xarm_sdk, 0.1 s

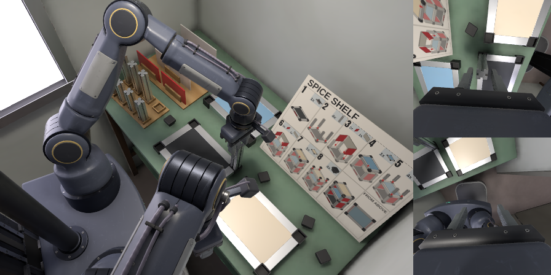R 262 -180 1147, 0 0 -100, 0 -100 0, 70. L 493 67 930, 0 0 -100, -96 -28 0, 42. Base. Camera 211 -342 1746, 22 49 -85, 92 -40 0
right.set_servo_cartesian([262.5, -179.9, 1146.7, 180.0, 0.2, 0.0])
right.set_gripper_position(541)
left.set_servo_cartesian([493.3, 67.1, 930.0, -179.9, 0.1, -74.0])
left.set_gripper_position(322)
base.move(0.0, 0.0, 0.0)

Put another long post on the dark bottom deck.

right.set_servo_cartesian([265.4, -179.4, 1147.1, 180.0, 0.2, 0.0])
left.set_servo_cartesian([484.2, 87.0, 956.1, -180.0, 0.1, -73.7])
base.move(0.1, 0.2, 0.0)
